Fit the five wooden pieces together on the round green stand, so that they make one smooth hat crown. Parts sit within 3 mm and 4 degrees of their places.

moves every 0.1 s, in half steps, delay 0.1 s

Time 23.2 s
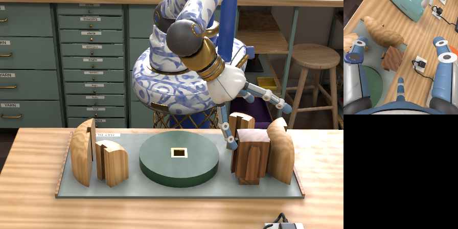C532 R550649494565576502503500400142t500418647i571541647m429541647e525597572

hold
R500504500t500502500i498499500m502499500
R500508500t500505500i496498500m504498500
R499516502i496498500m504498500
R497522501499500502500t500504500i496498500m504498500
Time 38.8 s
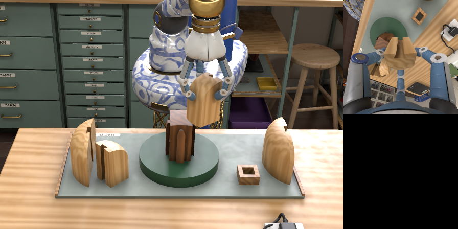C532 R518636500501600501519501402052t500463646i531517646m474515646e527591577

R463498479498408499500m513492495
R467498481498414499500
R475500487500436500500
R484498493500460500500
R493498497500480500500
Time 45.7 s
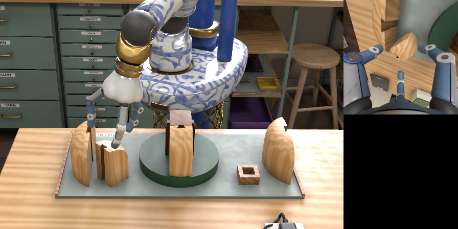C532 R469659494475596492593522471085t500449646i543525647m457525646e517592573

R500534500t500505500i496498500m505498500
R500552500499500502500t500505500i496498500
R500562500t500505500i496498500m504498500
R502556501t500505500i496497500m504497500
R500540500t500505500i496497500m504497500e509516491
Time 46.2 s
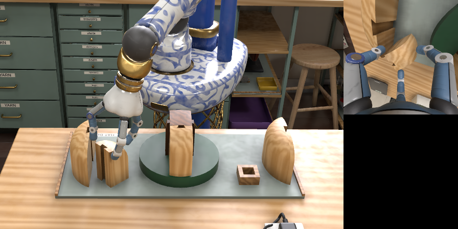C532 R469670494473596492593523471075t500455646i539523647m461523646e518595572

R500520500t500505500i496497500m504497500
Rt500505500i496498500m504498500
R499500502t500505500i495498500m504498500
Rt500505500i495498500m504498500
Rt500499500i495498500m499500500
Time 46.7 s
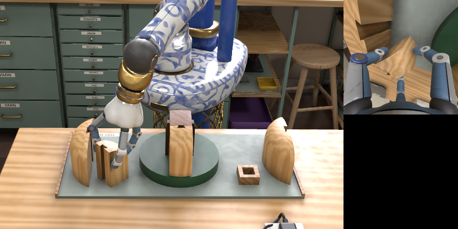C532 R469675494473596492593523471061t500462646i534519647m466520646e520597571

Rt500501500i499499500m501499500
Rt500507498i493495498m508495498
Rt500513497i487492496m516491496
Rt500516496i483490494m519489494
Rt500515496
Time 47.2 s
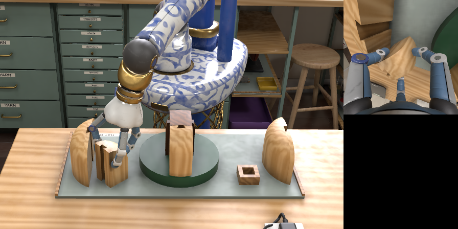C532 R469675494473596492593523471056t500464646i530517646m468519646e519597571

Ri484491494
Rm516488494
R502496501
R500482500
R502460501500498500500
R506434507500494500500
R517412516500490500500
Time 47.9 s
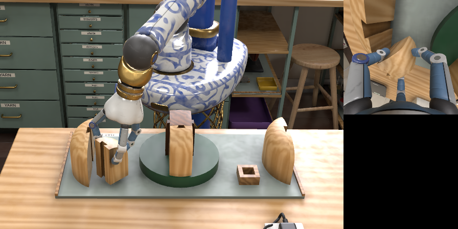C532 R469671494474596492593523471055t500465646i529517646m469519646e519595572

R538402533500478500500m516487494
R557400553500466500500e524428583
R574402569499456502500
R585410578499448502500
R586432581500446500500
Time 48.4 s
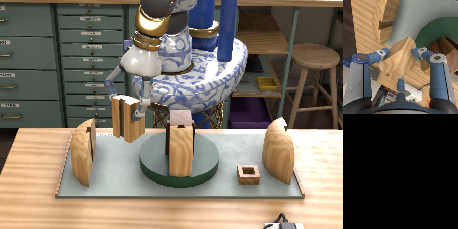C532 R481646505476596484597523495055t500464646i529517646m469519646e523578591

R583458582503448499500
R582480577502450501500
R574494569500454500500m516486494
R554498551501466498500
R534500531503478499500
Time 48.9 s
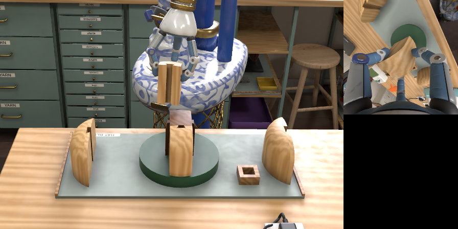C532 R503636525485596474588524540055t500464646i529517646m468519646e512563621

R518500515502490501500
hold
hold
hold
R499502497501500498500
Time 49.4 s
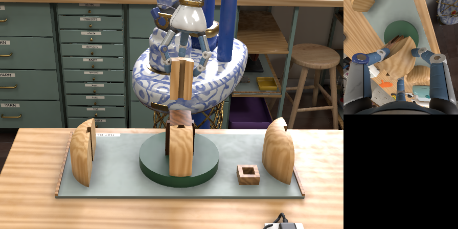C532 R508637529488596474584524549055t500464646i529517646m468518646e507562625

R498506495502500496500
R498512495503500497500i486491495m516486494
R498518495
R499516497
R499512497501500498500
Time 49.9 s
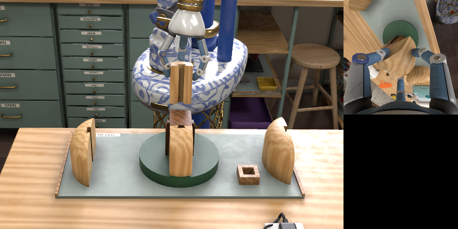C532 R508639528490596475584522549055t500464646i528517646m468518646e510562623

R500514500
R500520500
R498522499
R499524497e516504494
R501528498i487491495
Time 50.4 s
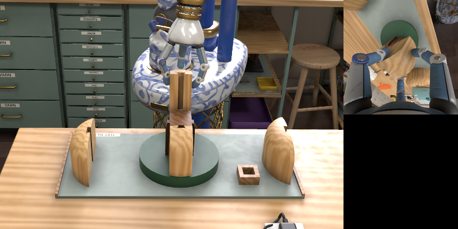C532 R507644528490597476584521549055t500464646i528517646m468518646e511563621

R502530501
R498540499
R498550499
R500554500500498500500
R497556501
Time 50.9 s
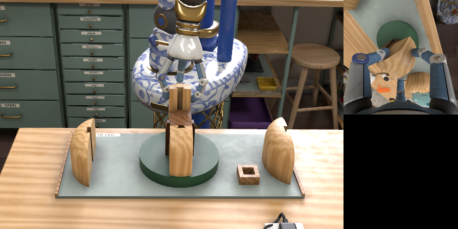C532 R507655527490597476585521549055t500464646i529517646m468518646e516564618

R498552499i488491495m516485493
R498544499
R500530500
R500518500t499515495i488491496
R500508500
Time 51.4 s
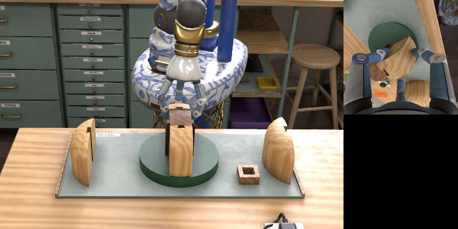C532 R507668527491597476584521550054t500464646i529516646m468518646e520567613

hold
R500502500500498500500
hold
R500500500500500500500
Rt499515496i489492496
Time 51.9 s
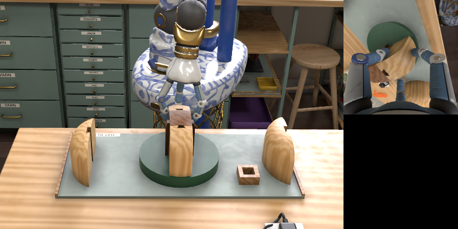C532 R507669527491597476584521551054t500464646i529516646m468518646e520567612

hold
R498502499t500511497i492494497m513489495
Rt500504499i497498499m504496499
Rt500499500i501500500m499500500
Rt500499500i501501500m499501500
Rt500498500i502501500m499501500
Rt500498500i502501500m498501500
Rt500494500i506504500m495502500
Rt500489500i511507500m490506500
Rt500486500i515509500m488507500
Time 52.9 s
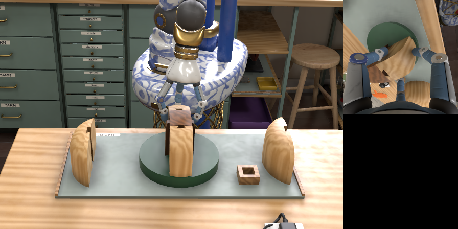C532 R507669527491597476584521550063t500460646i532518646m465520646e520567612

hold
Ri507504500m495503500
hold
R500496500
R500478500
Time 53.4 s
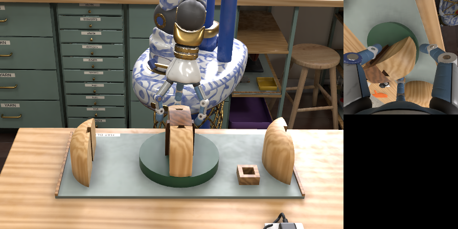C532 R507669527491597476584521550092t500446646i547527646m453527646e520567612

R498456499
R488438497501502498500e486490520
R474432490503508497500
R443452476507516494500
R411480464509522491500
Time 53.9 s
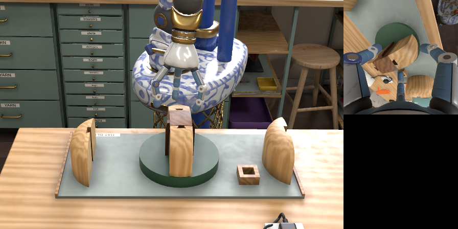C532 R504657526491597477585519548092t500446646i547527646m453527646e517565616

R390496456511528490500
R380500454512532488500
R377502453513532491500
R377504453513530491500e459562393
R381512457512530492500e445570398
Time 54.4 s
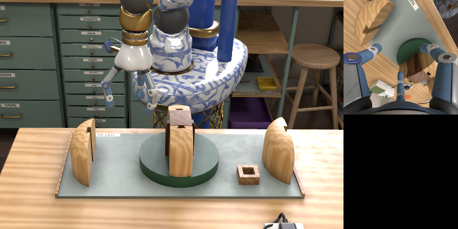C532 R476654515496599490596507526092t500446646i547527646m453527646e513574593

R390522461511528494500e434574413
R419532470508522497500
R449538481503514497500
R477524492
hold
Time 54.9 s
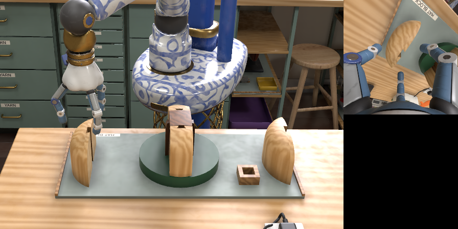C532 R451661507500600500600500504092t500446646i547527646m453527646e498591572

R501498498499500502500
hold
R500500500
Rt500503500i497498500m503499500
R502510501t500505500i495497500m505498500
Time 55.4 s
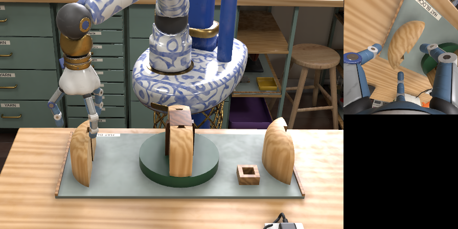C532 R450662506500600500600500503092t500446646i547527646m453527646e498592572

R502526501501500503500t500505500
R501540503t500505500i495497500m504497500
R501548503t500505500i496497500m504497500
R500544500t500505500i496497500m504497500
R500532500t500505500i496498500m504498500
